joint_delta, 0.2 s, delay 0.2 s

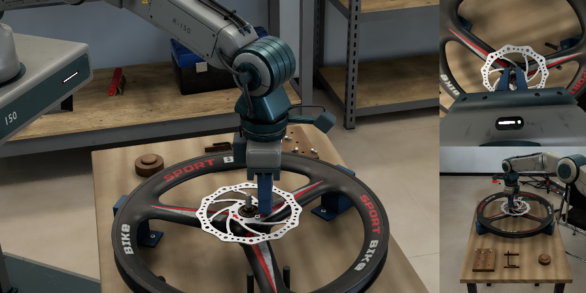R joints 16 66 6 45 -6 69 -31, 743 -166 109, 0 -1 -100, 35 -94 1, 13. Torso joints 555. Camera 1099 -1018 745, -39 77 -50, 90 42 -5

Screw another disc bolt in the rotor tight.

R534506591499411507127500
